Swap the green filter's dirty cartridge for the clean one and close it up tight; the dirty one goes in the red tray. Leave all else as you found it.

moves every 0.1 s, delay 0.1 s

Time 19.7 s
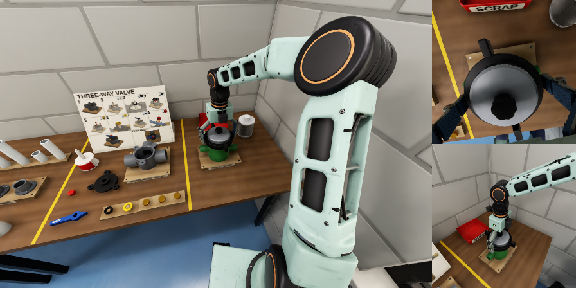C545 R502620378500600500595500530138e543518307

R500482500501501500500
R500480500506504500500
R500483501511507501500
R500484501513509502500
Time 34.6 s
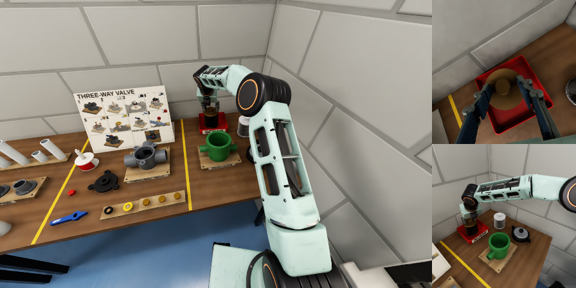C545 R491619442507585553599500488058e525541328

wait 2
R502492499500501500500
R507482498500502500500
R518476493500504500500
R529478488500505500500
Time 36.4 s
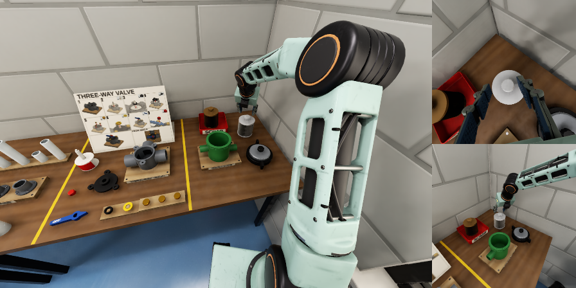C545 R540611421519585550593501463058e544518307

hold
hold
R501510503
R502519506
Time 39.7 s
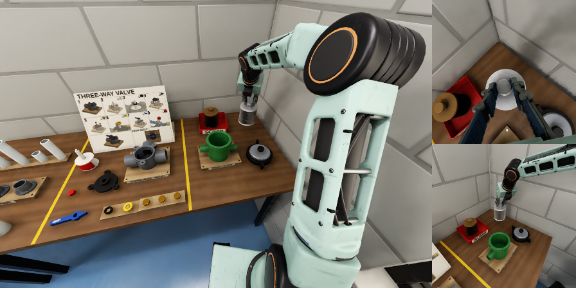C545 R541596422518585550594500465031e545516304

R481465478500494499500
R473475470500494499500
R469487464500495500500
R467495462500494500500
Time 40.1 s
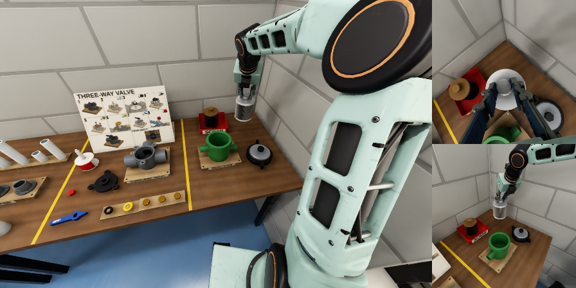C545 R532583411515584552596500473031e543509293

R467500461499494500500
R466500461499494500500
R467500462499494501500
R467500461499494501500
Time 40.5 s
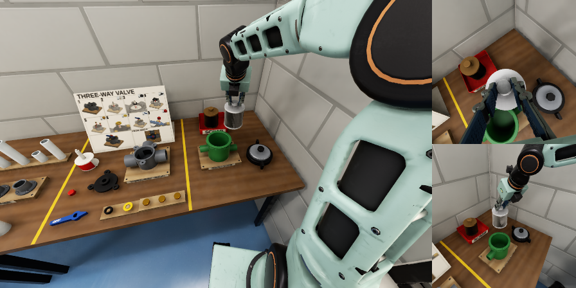C545 R517582394510584553598500482031e538503278

R469501464499495500500
R472503469499496500500
R480507478499496500500
R487509485
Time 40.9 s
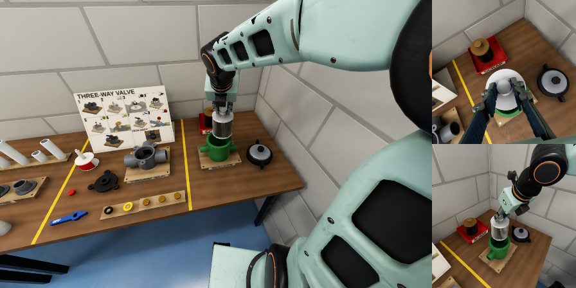C545 R504583380506584553599500489031e534500266

R493506492500498500500
hold
R500500500
hold
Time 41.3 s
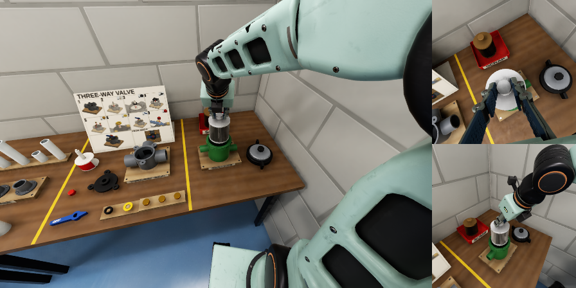C545 R502585377505584553600500492031e533500263

R500501500
R500506500
R500512500
R500517500
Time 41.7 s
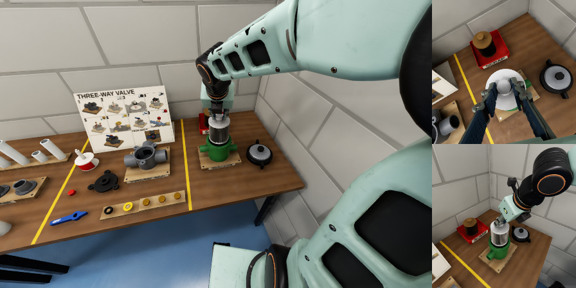C545 R502587377505584553600500492031e533500264

R500521499
R500529499
R500536500
R500537500
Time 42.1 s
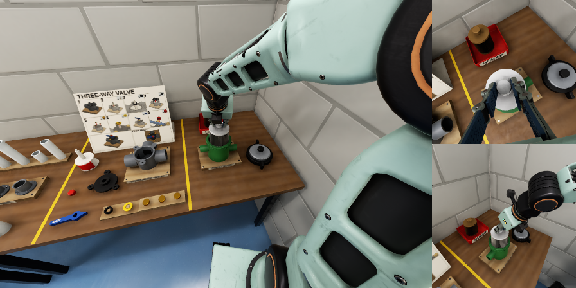C545 R502599377505584553600500492031e534501268

R500531499
R500523499
R500516500500500500527
R500509499
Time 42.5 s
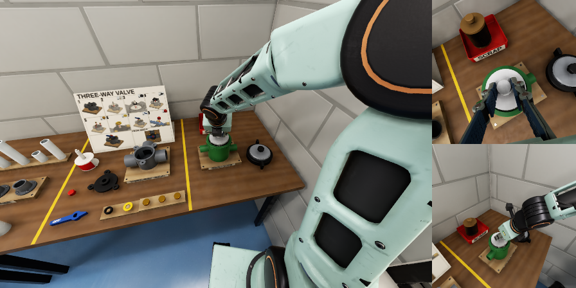C545 R502611377505584553600500492031e534502276

R500502499
hold
hold
hold
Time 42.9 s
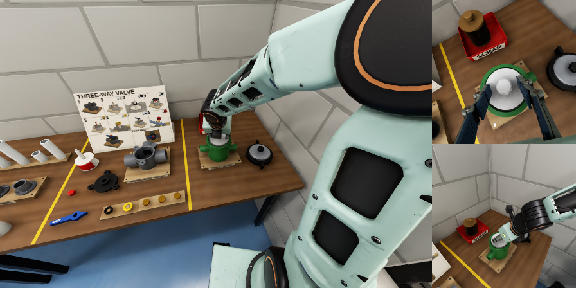C545 R502613377505584554600500492058e534503277

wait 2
R503490500499502500500
R508481500499504500500
R521477500500505500500
R534479500500506500500
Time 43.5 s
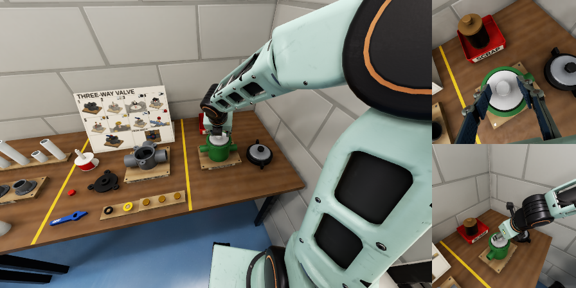C545 R503608377506585553599500489058e534502274

R544484500500508500500
R548492500500508500500
R550498500500508500500
R551501500500509500500
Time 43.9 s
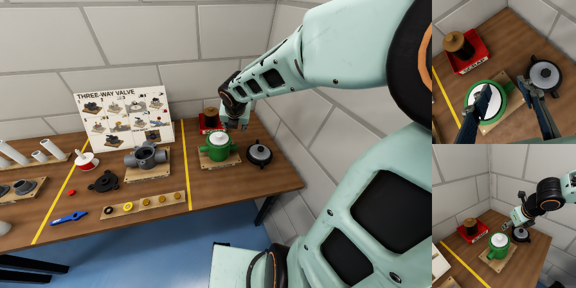C545 R521601377512585552598500478058e535500266

R549507500500509500500
R547514500500508500500
R540526499500508499500
R531535499500508499500
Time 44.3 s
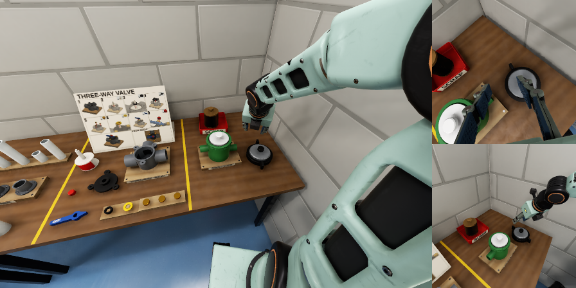C545 R543605377517585550594501466058e538500267

R520539499500507500500
R511538499500507500500
R504532500500506499500
R501524500500504499500
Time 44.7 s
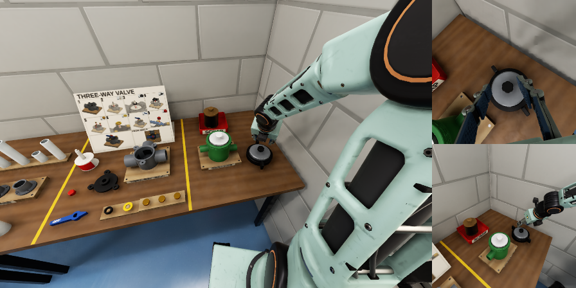C545 R553621376523585547590501456058e541503278

R500512499
R500503499
hold
hold
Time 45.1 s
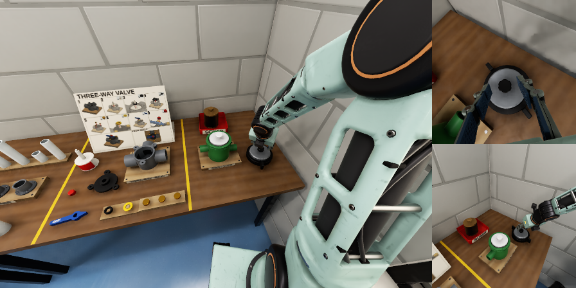C545 R553627376525585547588500453058e541505283

R502509503e505504510
R503518506
R502521505
R500516502
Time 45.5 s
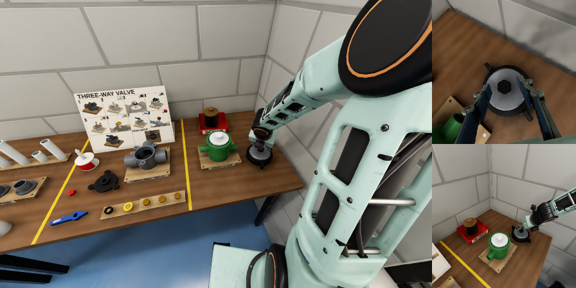C545 R554631377525585546588500452058e542506287

R500508500
R500502500
hold
R500500500500500500460
